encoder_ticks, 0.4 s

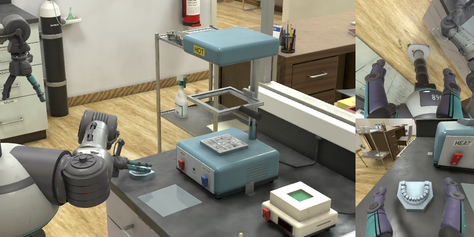R joints 98 -14 17 61 -118 -58 -136, 526 -121 46, 80 -47 -37, -49 -87 5, 83, tips 0 -50 96, 8 50 97, -8 49 96. L joints 145 23 65 85 139 96 -37, 306 93 312, 0 0 -100, 0 -100 0, 83, tips 0 50 96, 8 -49 97, -8 -49 97. Torso joints 356. Camera -948 -613 806, 90 22 -37, 24 -97 -1
3163,1892,2237,2743,705,1392,501,83,0,-50,96,8,50,97,-8,49,96,3697,2308,2783,3010,3627,3146,1625,83,0,50,96,8,-49,97,-8,-49,97,356

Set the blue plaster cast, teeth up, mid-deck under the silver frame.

3052,1894,2209,2583,705,1439,451,83,0,-50,96,8,49,96,-8,49,96,3697,2308,2783,3010,3627,3146,1625,83,0,50,96,8,-49,97,-8,-49,97,356
